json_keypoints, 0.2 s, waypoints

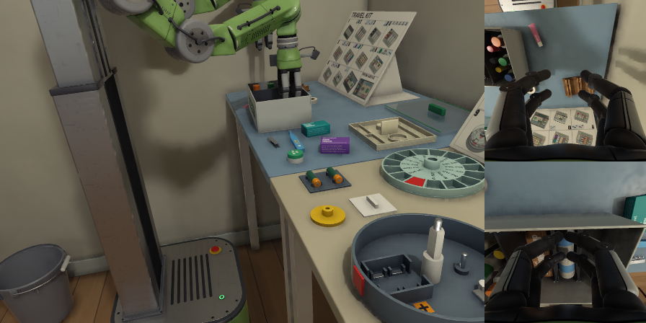R 443 -20 865, -1 0 -100, -8 -100 0, 1, tips 18 -10 145, 18 7 145, -18 9 145, -18 -8 145. L 440 291 995, 0 -1 -100, 8 100 -1, 45, tips 19 30 147, 18 -30 146, -18 -31 146, -18 31 147. Base. Camera 167 -1030 1147, 10 91 -41, 98 -16 -11
{"right": {"points": [443.8, -19.9, 985.4, 444.0, -9.0, 865.4, 442.3, -30.1, 865.4], "thumb": [18.3, -10.2, 145.4], "index": [18.4, 7.0, 144.6], "middle": [-18.4, 9.2, 144.7], "ring": [-18.4, -7.9, 144.7]}, "left": {"points": [439.9, 291.5, 1114.9, 442.4, 323.1, 994.7, 437.0, 258.6, 995.1], "thumb": [18.9, 30.5, 146.6], "index": [18.4, -30.2, 146.5], "middle": [-18.4, -31.0, 146.3], "ring": [-18.4, 31.0, 146.9]}, "base": [0.0, 0.0, 0.000]}

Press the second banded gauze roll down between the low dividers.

{"right": {"points": [443.4, -20.1, 975.6, 444.5, -4.6, 855.7, 442.2, -34.3, 855.6], "thumb": [18.3, -13.0, 146.5], "index": [18.4, 12.5, 146.8], "middle": [-18.4, 13.2, 146.5], "ring": [-18.4, -13.5, 146.7]}, "left": {"points": [440.1, 291.4, 1114.8, 442.5, 323.0, 994.6, 437.1, 258.7, 994.9], "thumb": [18.9, 30.6, 146.6], "index": [18.4, -30.4, 146.5], "middle": [-18.4, -31.2, 146.3], "ring": [-18.4, 31.0, 147.0]}}
